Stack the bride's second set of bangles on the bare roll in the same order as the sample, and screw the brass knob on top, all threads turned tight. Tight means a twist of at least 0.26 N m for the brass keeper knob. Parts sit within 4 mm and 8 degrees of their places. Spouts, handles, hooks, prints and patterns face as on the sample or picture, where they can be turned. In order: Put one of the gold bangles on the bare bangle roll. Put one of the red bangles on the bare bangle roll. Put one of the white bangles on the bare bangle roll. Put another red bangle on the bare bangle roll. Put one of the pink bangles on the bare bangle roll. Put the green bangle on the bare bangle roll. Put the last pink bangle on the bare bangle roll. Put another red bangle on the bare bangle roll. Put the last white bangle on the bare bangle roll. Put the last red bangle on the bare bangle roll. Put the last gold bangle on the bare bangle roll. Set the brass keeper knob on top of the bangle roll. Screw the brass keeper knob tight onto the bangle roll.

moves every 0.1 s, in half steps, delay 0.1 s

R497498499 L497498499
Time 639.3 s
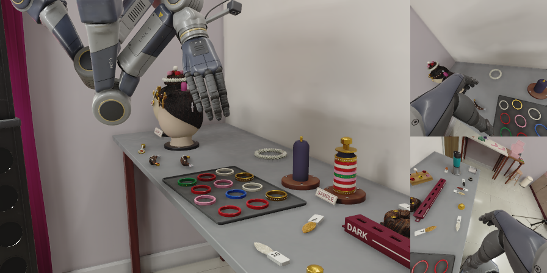C514 R499540481519596520512518402096t515488623i521606624m504606625r487607622l472604602e436542515 L485518591522597486458497409096t515512623i521394624m504394625r487393622l472396602e421524540

Rm500498500
Ri498500500m500481499r500489501l500498501
Ri496500500m500456485r500458494l502476507 L496500502
Ri495500500m502445462r502437467l506446496
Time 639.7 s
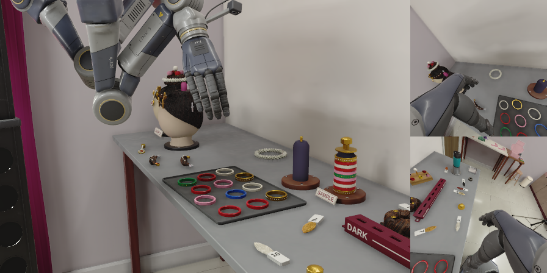C514 R499540481519596520512518402096t515488623i520606624m504593625r487599622l472602603e436542515 L485518591522597486458497409096t515512623i521394624m504394625r487393622l472396602e421524540

Rm502460457r503450448l507440468
Ri498500500m502483470l505462455
Rl501489465
Rm500499494l500500486
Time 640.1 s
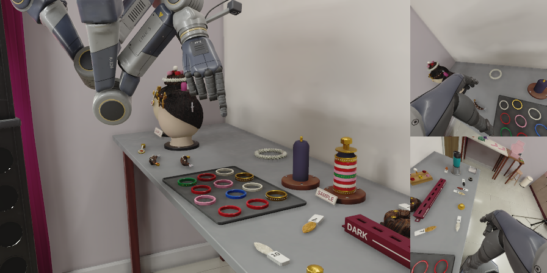C514 R499540481519596520512518402071t515488623i516605624m506544580r490539572l479537570e436542515 L485518592522597486458497409096t515512623i521394624m504394625r487393622l472396602e421524541

Rm500500495r500501495l500501494
Le500504509
Le500512521
R496500502 Le501516527
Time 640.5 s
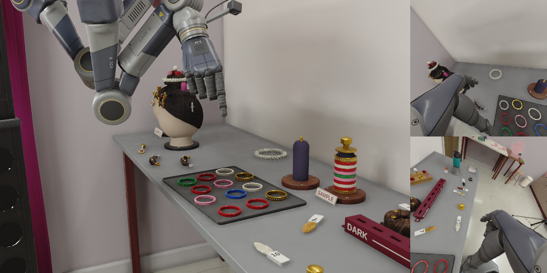C514 R499540481519596520512518402072t515488623i515606624m506544575r490540567l478539560e436542515 L485518592522597486459496409096t515512623i521394624m504394625r487393622l472396602e421524541

R503498505499498498500t500506502i500494502 L494500506e501514527
R514494513499494498500t500512501i500489501e506488528 L484502516e495514521
R528490521498486496500t500511501i500488501e510476552 L468506533501500497500
R543486533499476494500t500511500i500489500e513468561 L451514556500500496500e486526533
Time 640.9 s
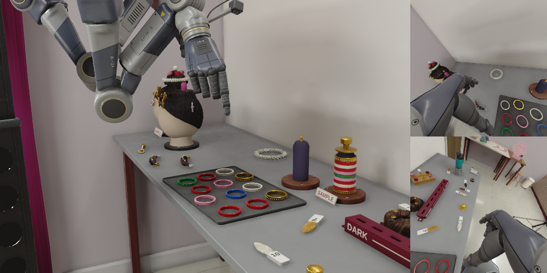C514 R502539482519596521516518403058t515497625i515596626m506544574r490540566l478539560e436541518 L483518594522597487458497409096t515512623i521394624m504394625r487393622l472396602e420527546

R552482540498468492500t500503500i500497500e513464561 L437516573499500494500e480532547
R553482542497466490500t500518500i500482500m500500498r500500498l500501498e512470546 L430518581499500494500e479530548
R551482538496466489500t500502500i500499500m501500500r500500499l500501500 L429518582499500494500
R549484535497464490500t501517499i501484499m500500499r500500498l501500499 L430518580499500494500
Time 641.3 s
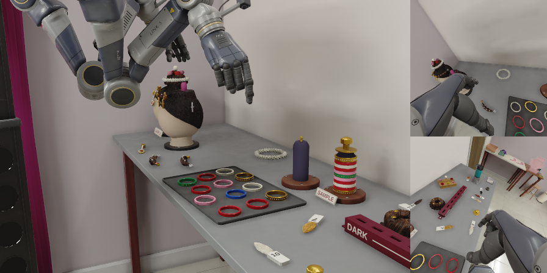C514 R513536491519595523539514409038t515510625i515582626m506544573r490540565l478539559e439534530 L470522610526596486458498409096t515512623i521394624m504394625r487393622l472396602e416533555

R548484533497464490500t500495499i500507499m500500501r500500501l501500501 L430516577501500493500
R548484533497466490500 L432518576
R546484534497466490500t499491500 L440516569500500496500
R547484536497464490500 L457510551
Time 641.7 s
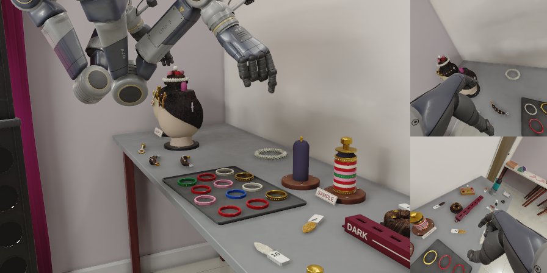C514 R524533499519595526562509422042t515508624i515586625m506544574r490540566l479539560e444533531 L456526626530594486458500409096t515512623i521394624m504394625r487393622l472396602e413537563

R551484538497464490500 L473506531
R556484540497466490500 L488502511
R554484536497470490500
R542486527499478494500
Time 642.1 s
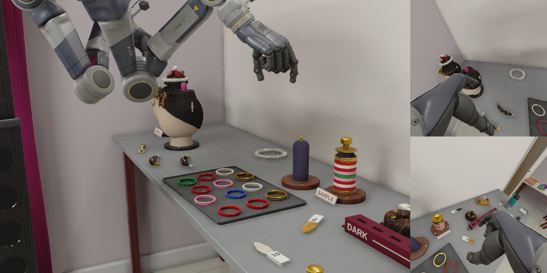C514 R536529508518594528581502441045t515506624i515588625m506544574r490540566l479539560e450531532 L451528632531594485458500409096t515512623i521394624m504394625r487393622l472396602e413538567

R526490518500488496500
R510494510
hold
R496498497
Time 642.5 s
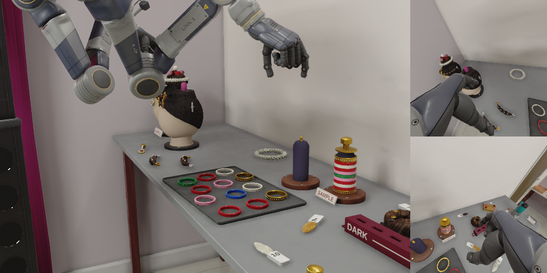C514 R541528512518594529585500448045t515506624i515588625m506544574r490540566l479539560e454529533 L451528632531594486458500409096t515512623i521394624m504394625r487393622l472396602e413538567

hold
hold
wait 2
R496498497
hold
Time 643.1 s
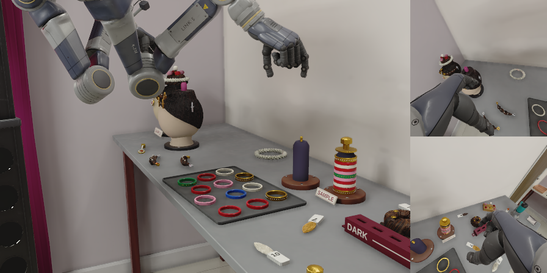C514 R541528512518594529585500448045t515506624i515588625m506544574r490540566l479539560e454529533 L451528632531594486458500409096t515512623i521394624m504394625r487393622l472396602e413538567

hold
R497500499
hold
B500505494
B499515480
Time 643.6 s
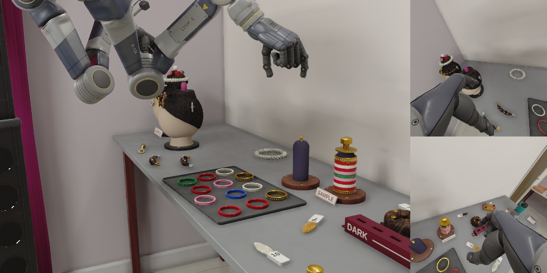C514 R541528511518594529585500448045t515506624i515588625m506544574r490540566l479539560e454529533 L451528632531594486458500409096t515512623i521394624m504394625r487393622l472396602e413538567

B498527464
B497538450
B497547440
B498552433
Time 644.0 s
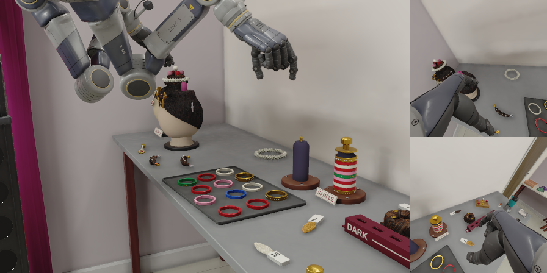C514 R531528503521594527578500438045t515506624i515588625m506544574r490540566l479539560e448529535 L457527634529594482447500415096t515512623i521394624m504394625r487393622l472396602e411538573

B498553430
B498551432
B498546439
B499538449
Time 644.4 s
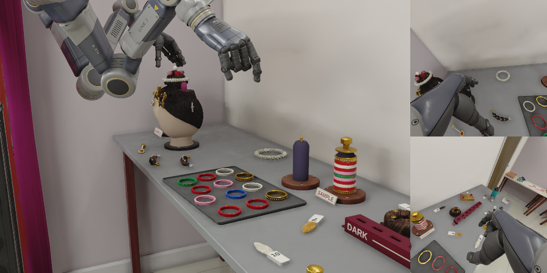C514 R511527494526594522564500423045t515506624i515588625m506544574r490540566l479539560e437529541 L465528637525594476431500428096t515512623i521394624m504394625r487393622l472396602e408538585

B499528462
B499517478
hold
hold
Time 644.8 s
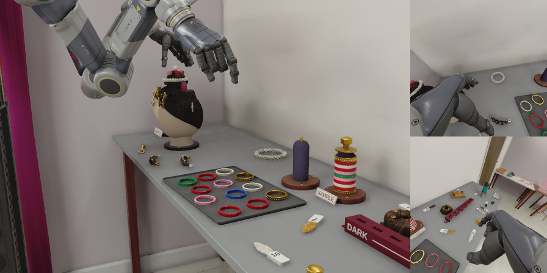C514 R502527491528594519556500417045t515506624i515588625m506544574r490540566l479539560e432529545 L470528638522594474424500435096t515512623i521394624m504394625r487393622l472396602e408537593

hold
hold
hold
hold
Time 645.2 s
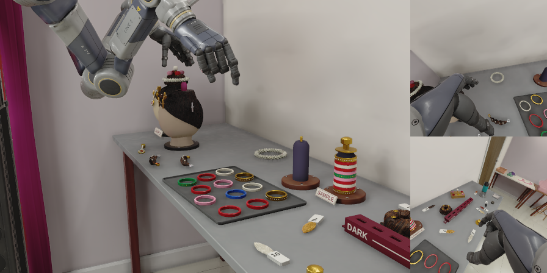C514 R502528489528594519556500417045t515506624i515588625m506544574r490540566l479539560e432529545 L470527636522594474424500435096t515512623i521394624m504394625r487393622l472396602e408538593

R496500502
R497506499e500508500 L497506499e502508499
R499518498e503518501 L498518496e502518499
R499528498e503528501 L499528498e502530499
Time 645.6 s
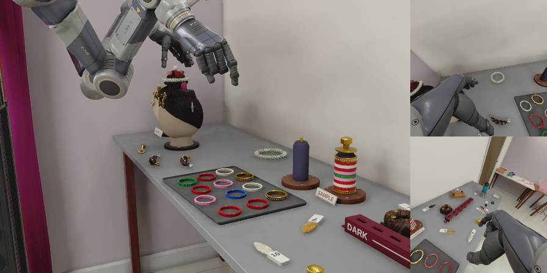C514 R502529490528594519556500417045t515506624i515588625m506544574r490540566l479539560e432530545 L470529637522594474424500435096t515512623i521394624m504394625r487393622l472396602e408538593

R497536499e500536500 L500536500e501536502
R498544501e495544498 L498546501e494544501
R498550501e492548498 L496552500e489548501
R498548501e495546498 L497548499e494546501
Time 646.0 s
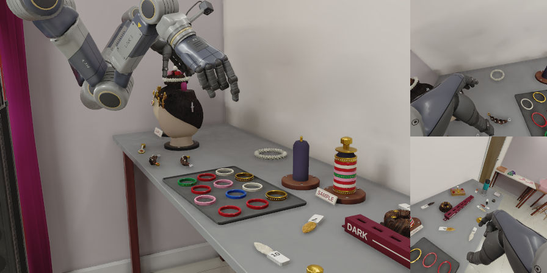C514 R502538490528594519556500417045t515506624i515588625m506544574r490540566l479539560e431538545 L470538637522594474424500434096t515512623i521394624m504394625r487393622l472396602e407546593

R497542499e498542501 L497542499e500542500
R497540499e500540500 L497540499e502540499
R497538499e503540501 L497536499e504538500
R497538499e503540501 L498538501e503540501
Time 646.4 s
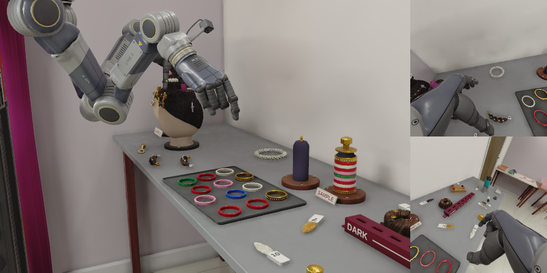C514 R502548490528594519556500417045t515506624i515588625m506544574r490540566l479539560e430548545 L470548636522594474424500435096t515512623i521394624m504394625r487393622l472396602e406556593

R497540499e500540500 L498540501e500542500
R498538501e500540500 L497540499e502540499
R498540501e500540500 L497540499e502540499
R497538499e503540501 L497538499e504540500
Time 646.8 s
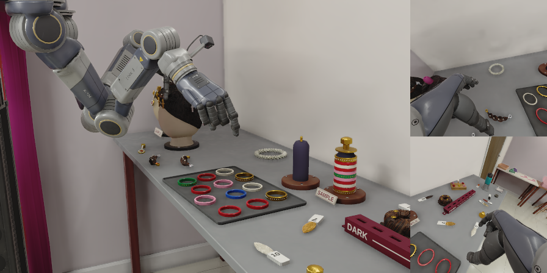C514 R502557490528594519556500417045t515506624i515588625m506544574r490540566l479539560e430557545 L470557637522594474424500435096t515512623i521394624m504394625r487393622l472396602e406565593

R497538499e503540501 L499538498e504540500
R497538499e503540501 L498538501e503540501
R498542501e500542500 L498542501e500542500
R498542501e500542500 L497542499e500542500
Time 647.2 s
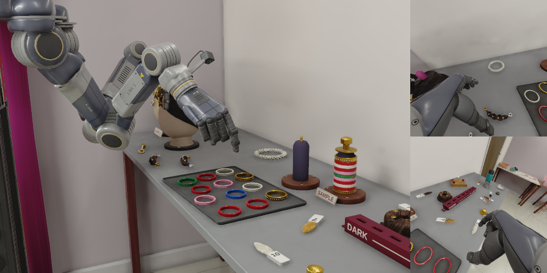C514 R502566490528594519556500417045t515506624i515588625m506544574r490540566l479539560e431566545 L470565637522594474424500435096t515512623i521394624m504394625r487393622l472396602e407574593

R497540499e502542499 L497540499e502542499
R497538499e503540501 L497540499e503540501
R498540501e500540500 L498540501e502542499
R498538501e503538501 L498538501e504538500
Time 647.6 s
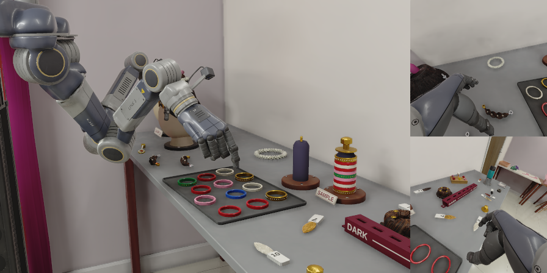C514 R502575490528594519556500417045t515506624i515588625m506544574r490540566l479539560e431575545 L470575636522594474424500435096t515512623i521394624m504394625r487393622l472396602e407583593

R497528499e510534501 L498528501e512534498
R497518499e510524501 L499518498e512524498
hold
hold
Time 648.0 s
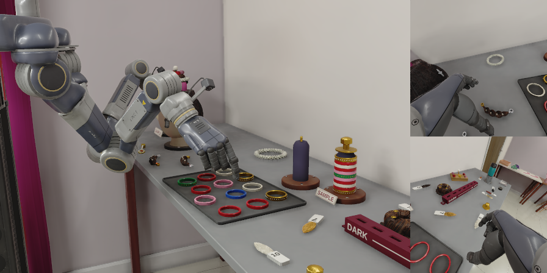C514 R502580490528594519556500417045t515506624i515588625m506544574r490540566l479539560e432582545 L470580636522594474424500435096t515512623i521394624m504394625r487393622l472396602e408590593

hold
hold
hold
R509506513502496499500 L500486500
